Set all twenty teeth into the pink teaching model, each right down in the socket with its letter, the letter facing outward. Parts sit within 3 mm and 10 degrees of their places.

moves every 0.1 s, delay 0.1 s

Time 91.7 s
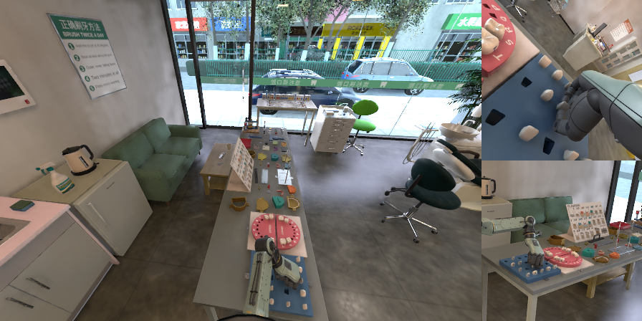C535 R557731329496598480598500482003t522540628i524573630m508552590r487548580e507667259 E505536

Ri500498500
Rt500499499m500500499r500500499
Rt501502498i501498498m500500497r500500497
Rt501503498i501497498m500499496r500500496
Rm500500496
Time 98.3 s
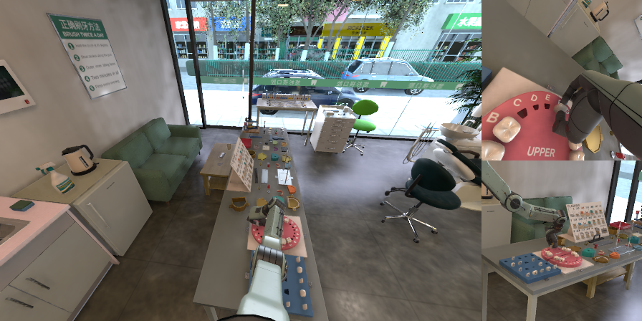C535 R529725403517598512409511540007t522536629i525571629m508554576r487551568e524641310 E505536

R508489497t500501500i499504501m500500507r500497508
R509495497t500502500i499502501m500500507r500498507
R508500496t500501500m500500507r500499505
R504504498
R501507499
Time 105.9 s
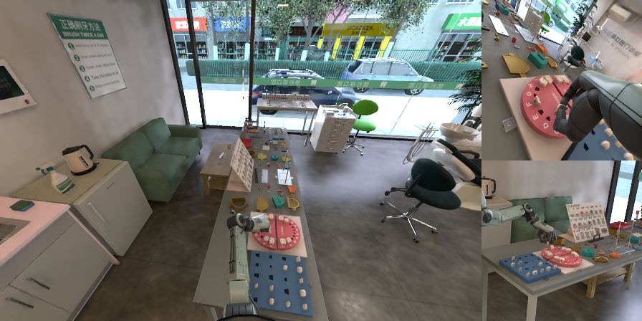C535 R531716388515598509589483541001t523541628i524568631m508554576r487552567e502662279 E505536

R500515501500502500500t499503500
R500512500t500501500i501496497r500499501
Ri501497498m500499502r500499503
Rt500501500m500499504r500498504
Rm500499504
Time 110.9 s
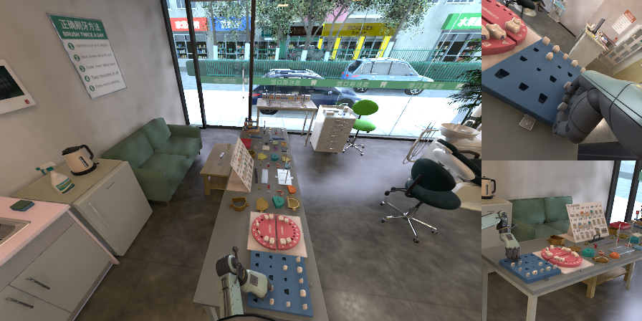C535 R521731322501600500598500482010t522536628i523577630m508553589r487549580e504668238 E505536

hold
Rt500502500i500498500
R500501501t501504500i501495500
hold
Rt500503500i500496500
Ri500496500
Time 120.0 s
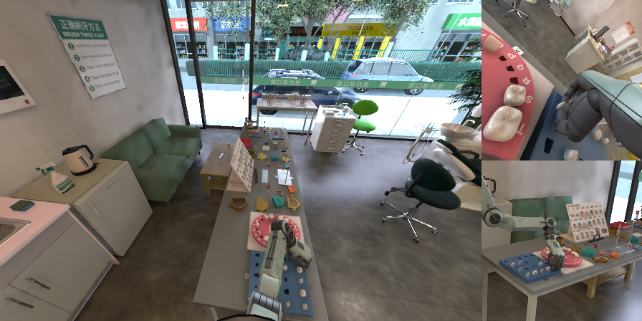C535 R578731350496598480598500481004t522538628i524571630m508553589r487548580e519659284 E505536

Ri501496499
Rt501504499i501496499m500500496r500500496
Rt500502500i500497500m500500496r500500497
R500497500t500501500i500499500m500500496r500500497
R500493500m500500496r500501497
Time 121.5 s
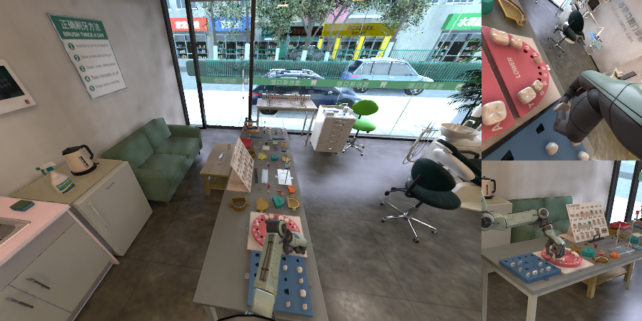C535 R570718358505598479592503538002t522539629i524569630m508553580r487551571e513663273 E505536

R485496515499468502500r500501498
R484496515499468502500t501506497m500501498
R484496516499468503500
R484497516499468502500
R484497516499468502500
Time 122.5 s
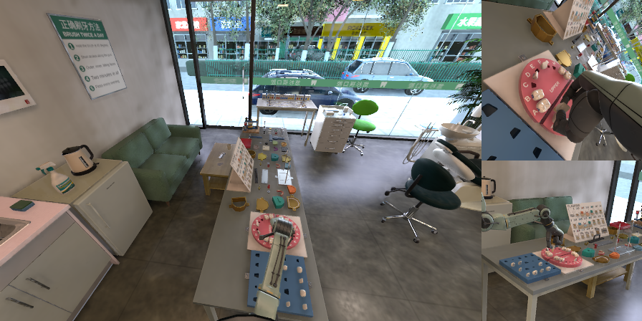C535 R553714375520597490500511599003t522539629i524569630m508554576r487552568e515664272 E505536

R482499515498468501500
R482499515498468501500
R481499515498468500500
R481500515498468500500
R482500515498469500500
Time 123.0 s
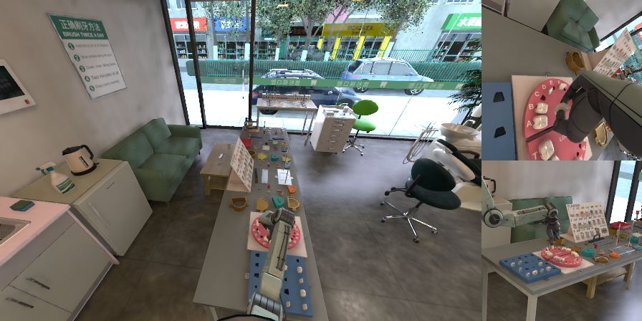C535 R542713385525597501437515576003t522539629i524569630m508554576r487552568e519659283 E505536

R483500514498470500500
R483500512499472499500
R485501511499474499500
R486501510499476499500
R488501509499478499500
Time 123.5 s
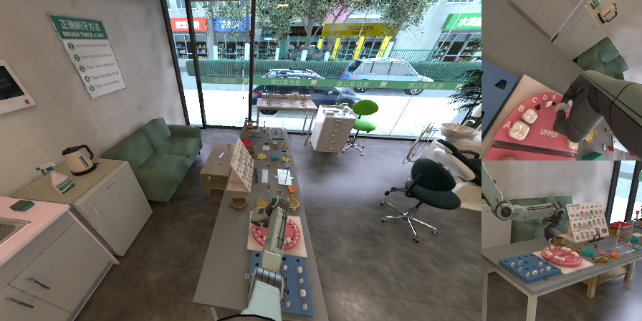C535 R533714393524596512407519532003t522539629i524569630m508554576r487552568e522651298 E505536

R489503507500481500500
R490503507500483500500
R492507505500487499500
R495512503500493499500
R498515501500497500500
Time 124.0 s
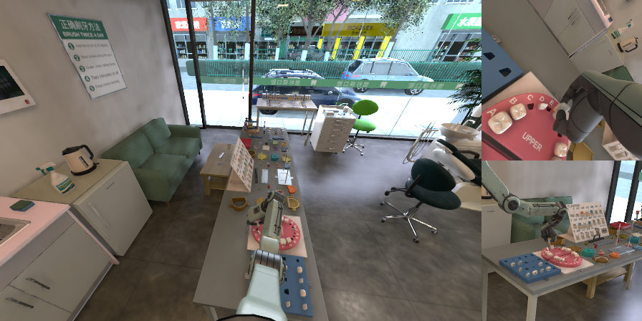C535 R528717396520596519402520501003t522539629i524569630m508554576r487552568e522643308 E505536

R500513500
R500509500
hold
R500501500500500500500
hold
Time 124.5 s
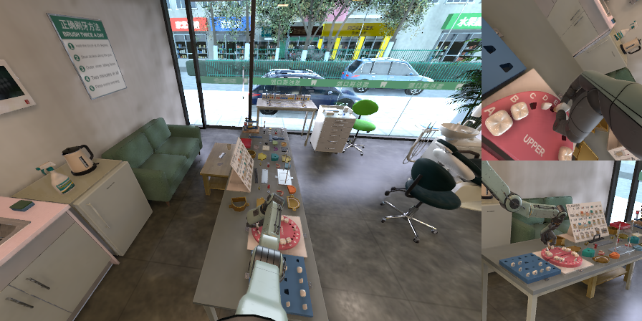C535 R527722397520596519402520500003t522539629i524569630m508554576r487552568e523641310 E505536

hold
R500501499499502502500
R501503499499503503500
R501506500499502502500
R500508499
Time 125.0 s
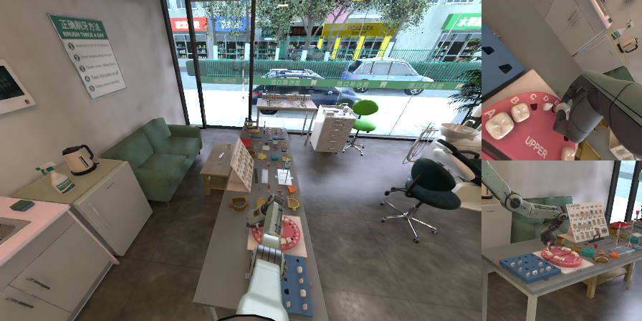C535 R527723396518597518402518502003t522539629i524569630m508554576r487552568e523640311 E505536

R500508500
R500508500
R500508500
R500509499
R500509500
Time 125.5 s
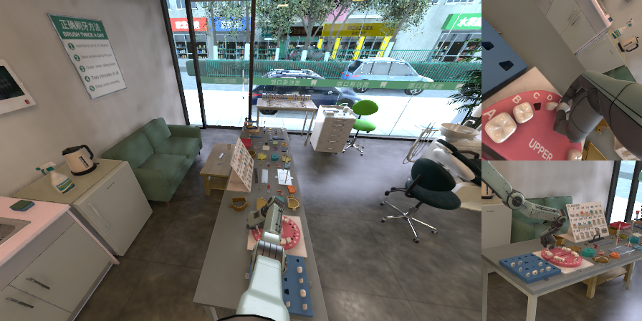C535 R527728396517597517402517502003t522539629i524569630m508554576r487552568e524638313 E505536

R500509500
hold
hold
R501505499t500505498i500498501r500500499
R501502499t500502499i500499500r500500499
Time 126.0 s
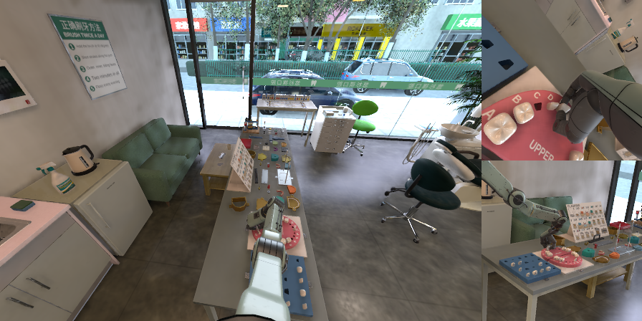C535 R527729397517597517401517502003t522538629i525568628m508554576r487552568e525636316 E505536

Rt500499500i500501500r500500501
R500501500r500500501
R500497500t500499500i500501500
R500493500t500498500i500502500
R501487500t500497500i499504500m500500501
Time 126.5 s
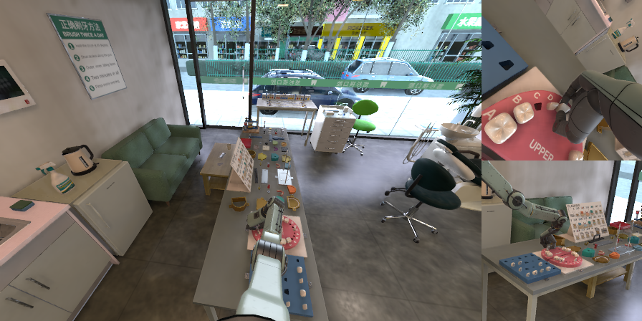C535 R527728396517597517402517502005t522537628i525569629m508554576r487552568e524637314 E505536

R501484499t500497500i499507501m500499506r500498505
R504485499m500498509r500499506
R508488500i499504501m500498509r500499506
R510494500m499500507r500499506
R509500500t500501500i499502501r500498505
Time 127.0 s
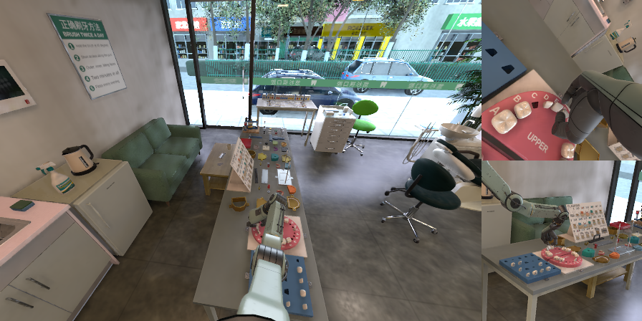C535 R530720396517597517402517502011t522534628i524577630m508552586r487550575e525640311 E505536

R505505500i500501501m500501503
R502507500r500499502
R500508500m500500501
R500509500
R500508499
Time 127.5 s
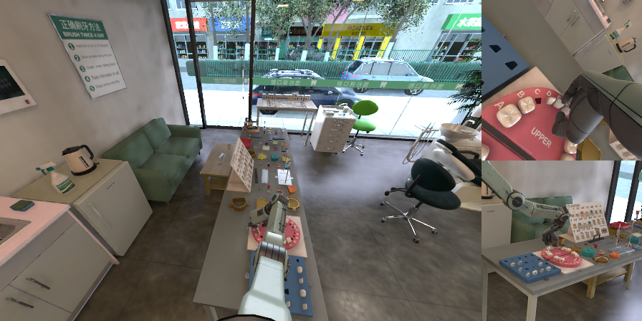C535 R532722397517597517401517502010t522535628i524577629m508553589r487548580e526638313 E505536

Ri499503503
R501507499
Ri499504504
R501506499t500499500i498506504
R501498497i498507505
R501491492500500500500
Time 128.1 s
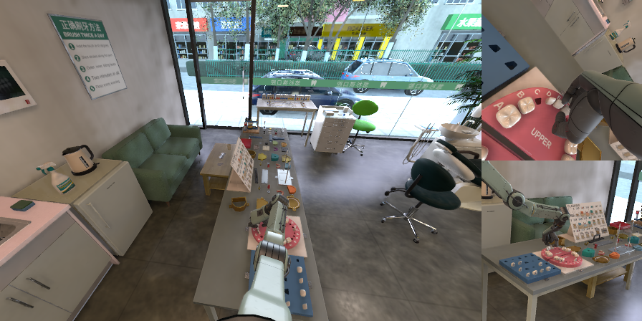C535 R532723397517597517401516502010t522535628i524576628m508553589r487548580e527638314 E505536

R500489483501501501500i499504502
R499490472501501501500i500499499
R499493463500501502500i501497498
R499495458500501503500
R499497454501502503500
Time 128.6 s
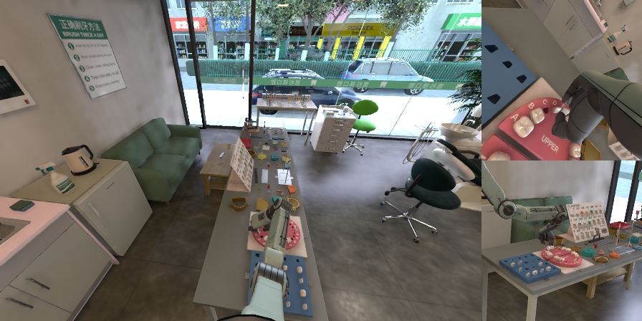C535 R532717385515597518401514504014t522534628i523581632m508553589r487548580e524650298 E505536

R498498450500502503500i500499499
R498498448500501504500
R499498449500501504500
R499499452500502504500
R499500455500501503500
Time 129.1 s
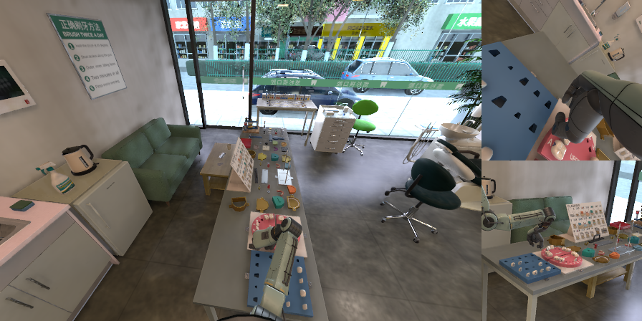C535 R531716358509598520401508507012t522534628i523579630m508553589r487548580e518663273 E505536

R499500459500501503500
R499500464
R499500468499501502500
R499501472500501502500
R499501476500501502500
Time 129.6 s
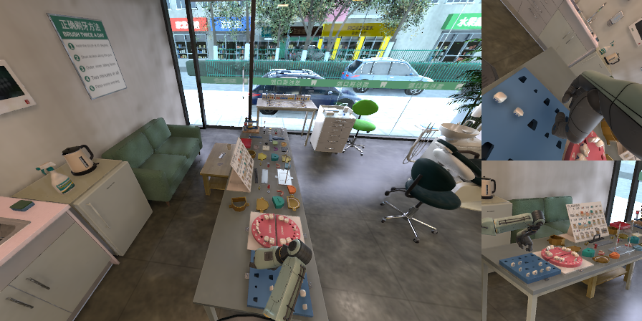C535 R530715337504598521400502509012t522534628i523579630m508553589r487548580e512667256 E505536

R499500481
R500500488499500501500
hold
hold
R500500500
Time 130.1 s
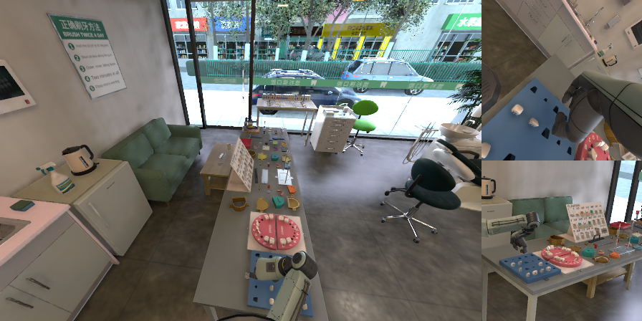C535 R529715328502598521401500510012t522534628i523579630m508553589r487548580e508668250 E505536

hold
B499500499
B490500492
B477500481
B468501473
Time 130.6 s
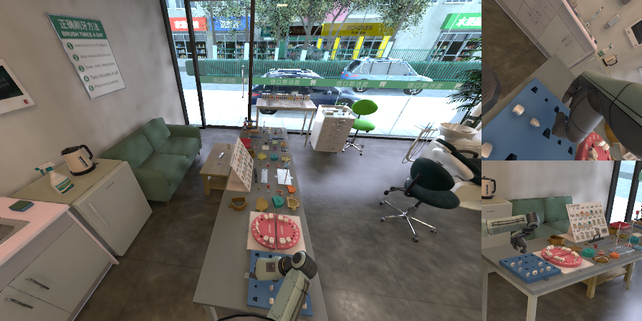C535 R529716327502598520401500510012t522534628i523579630m508553589r487548580e508668249 E505536

B467501472
B476500481
B490500493
hold
hold
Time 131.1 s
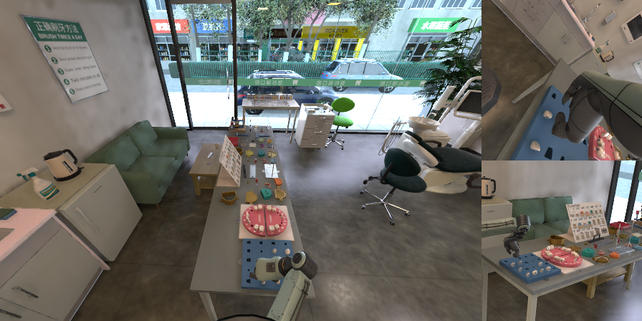C535 R529715329502598521401500510012t522534628i523579630m508553589r487548580e508668253 E505536

hold
hold
hold
hold
hold
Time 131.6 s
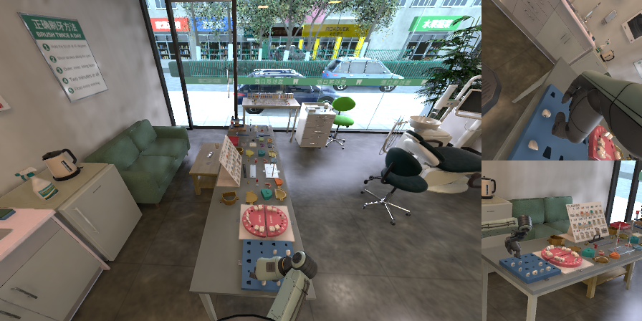C535 R529715328502598521401500510012t522534628i523579630m508553589r487548580e508668251 E505536

hold
R500500500
R500501498
R500509498
R500518500
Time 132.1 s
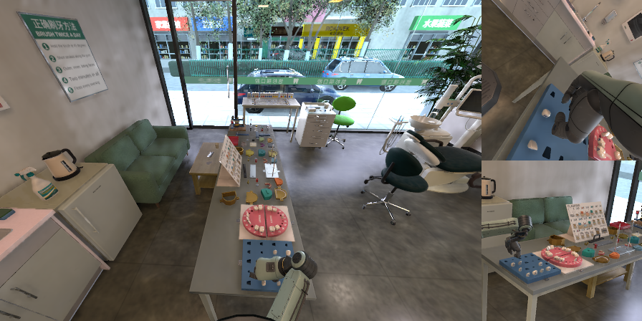C535 R529716328502598520401500510012t522534628i523579630m508553589r487548580e508668250 E505536

R500522501
R501521500
R501518499
R500516499
R500512500
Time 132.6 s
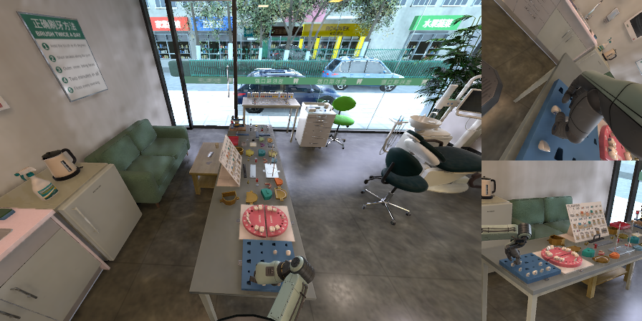C535 R530726328502598520401500510012t522534628i523579630m508553589r487548580e508668249 E505536

R499509500
hold
hold
hold
hold
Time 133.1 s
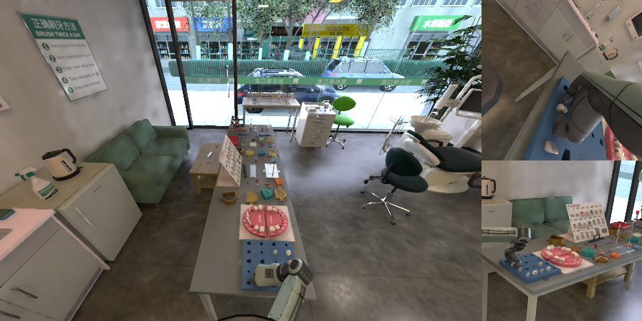C535 R529731328502598520401500510012t522534628i523579630m508553589r487548580e508668249 E505536

R500500500t500503500i500497500
Rt500504500i500495500
R500501501
Rt500503500i500495500
Rt500500501i500495500
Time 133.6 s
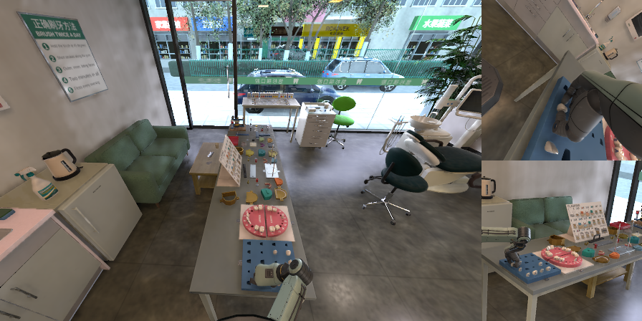C535 R529731328502598520401500510007t522537628i524575630m508553589r487548580e508668250 E505536

Rt500497500
Ri500495500
Rt500502498i500499499
Rt501507498i501496498m500500497r500500497
Rt501511496i501493495m500500496r500500496
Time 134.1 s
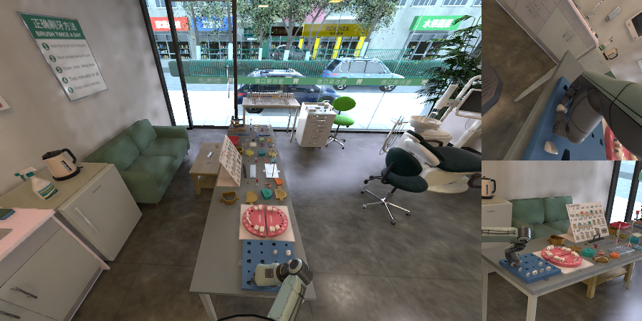C535 R529731328502598520401500510006t522535628i524570630m508553589r487548580e508668250 E505536

R501497500
R501493500t501509497i502490495m500500496r500500496
R500488500m500500496
R500483500m500500496r500500497
R503479505500501500500m500500496r500501497
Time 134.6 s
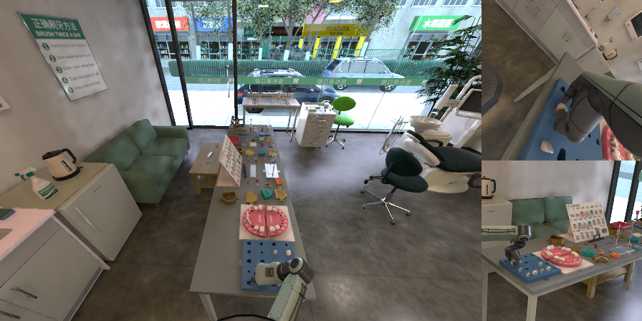C535 R530728328502598520401500510003t522540627i524571630m508553583r487548574e508668249 E505536

R507479514500504501500
R512481524500507502500m500500496r500501497
R516484533500509502500
R518488540500511502500m500501497r500501497
R520490543501512502500
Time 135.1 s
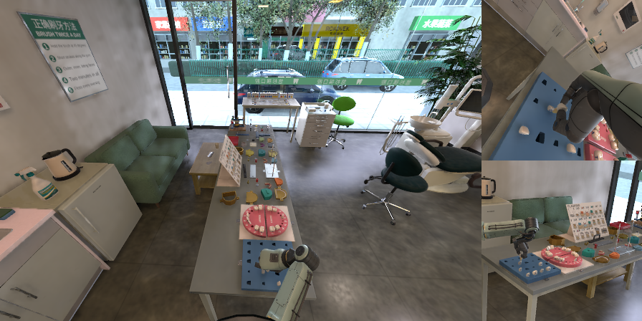C535 R536716340502598520402498522003t522540627i524570631m508553577r487549569e513667256 E505536

R521492544501513501500
R522493545501513501500i502489494r500502499
R522495546501513502500
R521497546502513502500
R521498545502513501500
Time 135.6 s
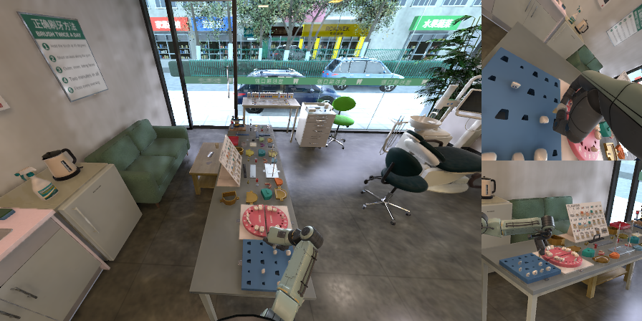C535 R548713365503598520411494545003t522540627i524570631m508554576r487552567e525662273 E505536

R521498545502513501500
R521499543502513501500
R519501539502512501500
R517503536502510500500
R515503533502509500500
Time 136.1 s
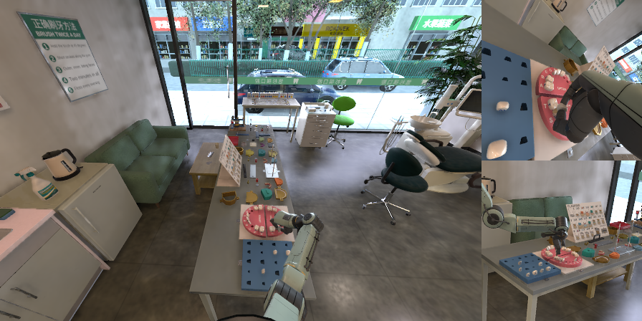C535 R559713389505598520424491564003t522540627i524570631m508554576r487552567e534653289 E505536

R513504529502509500500
R512507524501508500500
R509511516501505500500t500507498
R504515508
R501517502501501499500
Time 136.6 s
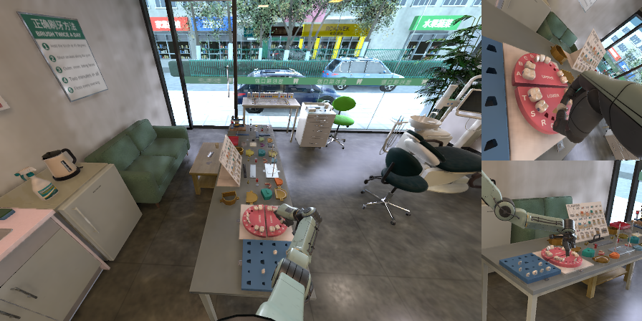C535 R565716402507598521433489573003t522540628i524570631m508554576r487552567e540643300 E505536

R500514500
R500508499
R500503499
hold
hold
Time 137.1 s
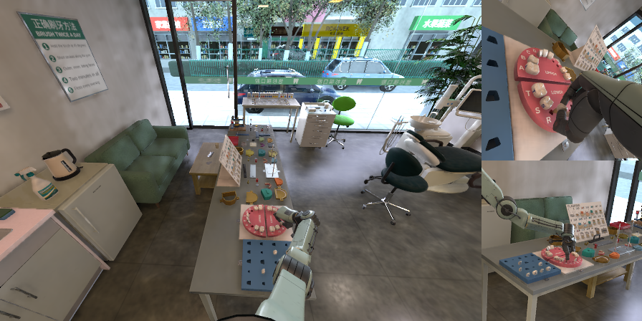C535 R565722402507597521433489574003t522540628i524570631m508554576r487552567e541641302 E505536

hold
R499502500500499499500
R498504500500499498500
R498507500
R499508500
R500508500
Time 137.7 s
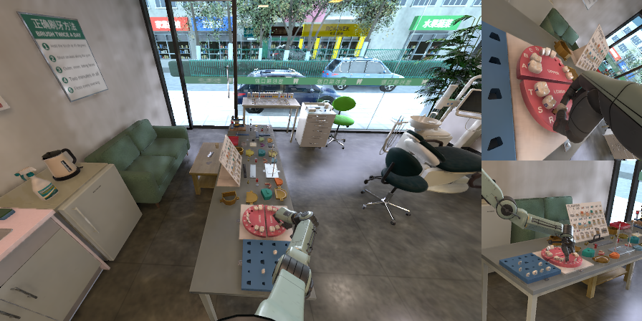C535 R565724402509597521433490573003t522540628i524570631m508554576r487552567e541641302 E505536

R500508500
R500509500
R500509500
R500509500
R500508500
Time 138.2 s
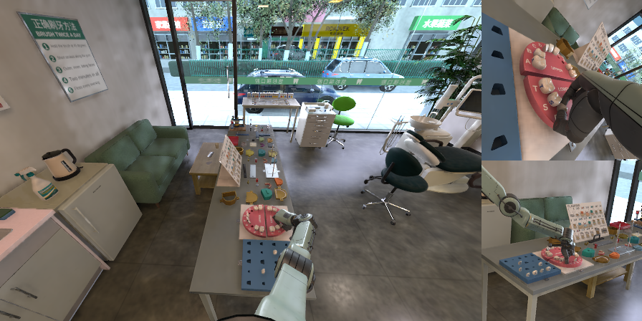C535 R565729402509597521433490573003t522540628i524570631m508554576r487552567e543637305 E505536

hold
R499506499
hold
hold
R499504499t500503499i501495497
R499502499t500500501i500499500
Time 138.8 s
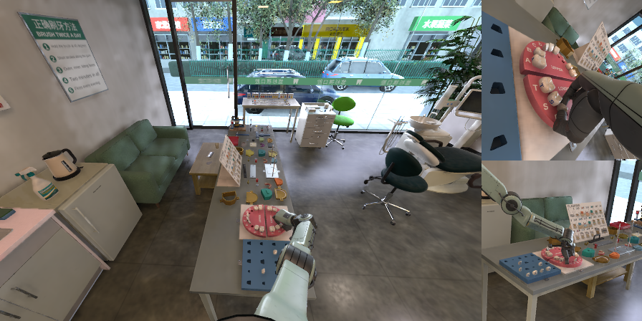C535 R565729403509597522433490573003t522539627i524570630m508554576r487552567e544635308 E505536

Rt500499500i500501500
R499501499
R499495499t500499500i500501500
R500487499t500498500i500501500
R500480497500499500500t500494500i499505500m500500501r500500501
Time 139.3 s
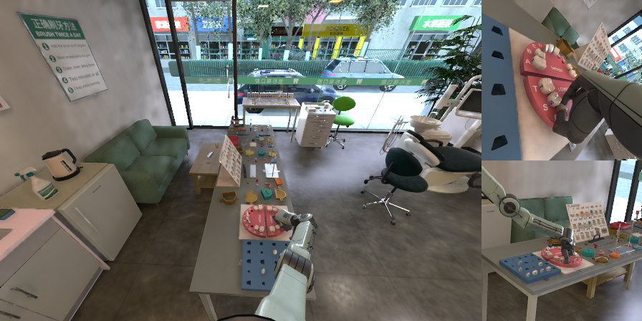C535 R565727402509597521433490573006t522538627i524572630m508554576r487552567e542638305 E505536

R500478491500497500500t500493501i499509500m500499506r500498505
R500482479500493499500t500495501m500500507r500498506
R501487467499489499500t500499501m500500507r500499506
R501492457498486499500m500500507r500499506
R501495452498484499500m500499506r500499506
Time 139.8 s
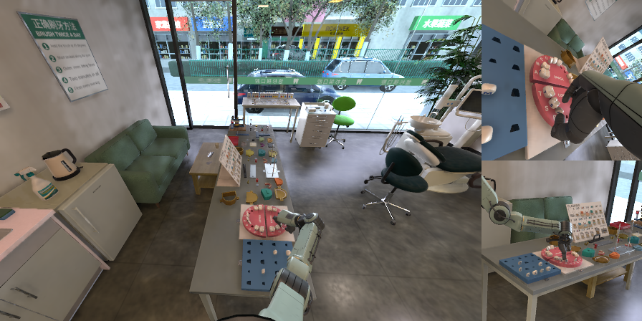C535 R565717391508597522424492564016t522531628i523581630m508553584r487550574e539647295 E505536

R500498449498483499500r500498505
R501500449498483498500m500500502
R501502450498483498500
R500503451498484499500
R500504454498485499500
